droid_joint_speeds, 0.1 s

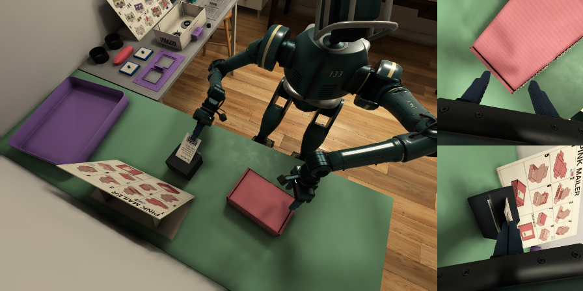R joints 12 50 -7 126 -155 64 -54, 526 -323 906, 88 0 -47, 47 -1 88, 0. L joints 117 27 -120 89 -76 66 -5, 552 126 923, 26 -3 -97, -85 -48 -21, 69. Torso joints 293. Base. Camera 849 41 1720, -38 -28 -88, -53 85 -4

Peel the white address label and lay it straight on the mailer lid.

[0.42, 0.20, 0.12, 0.20, 0.45, 0.49, 0.03, 1.00, 0.07, -0.10, -0.10, -0.45, 0.05, -0.08, 1.50, 0.67, 0.003, 0.000, 0.000, 0.00]
